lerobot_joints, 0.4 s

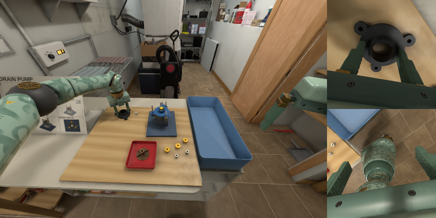R joints 138 62 -100 122 -106 124 -143, 382 -267 285, 0 0 -100, -32 -95 0, 110. L joints 100 35 -110 54 -105 89 32, 633 345 39, 0 1 -100, 65 -76 -1, 54. Torso joints 270. Camera 178 14 493, 75 12 -65, 16 -99 0
{"right_j1.pos": 137.8, "right_j2.pos": 61.7, "right_j3.pos": -99.9, "right_j4.pos": 122.4, "right_j5.pos": -105.9, "right_j6.pos": 124.3, "right_j7.pos": -143.0, "right_grip.pos": 100, "left_j1.pos": 100.5, "left_j2.pos": 34.8, "left_j3.pos": -109.6, "left_j4.pos": 53.5, "left_j5.pos": -104.8, "left_j6.pos": 88.7, "left_j7.pos": 31.9, "left_grip.pos": 49, "t1.pos": 270.1}

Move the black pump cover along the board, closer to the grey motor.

{"right_j1.pos": 137.7, "right_j2.pos": 61.7, "right_j3.pos": -99.9, "right_j4.pos": 122.4, "right_j5.pos": -105.9, "right_j6.pos": 124.3, "right_j7.pos": -143.0, "right_grip.pos": 100, "left_j1.pos": 99.9, "left_j2.pos": 34.3, "left_j3.pos": -109.5, "left_j4.pos": 52.6, "left_j5.pos": -104.7, "left_j6.pos": 88.3, "left_j7.pos": 31.7, "left_grip.pos": 36, "t1.pos": 270.2}
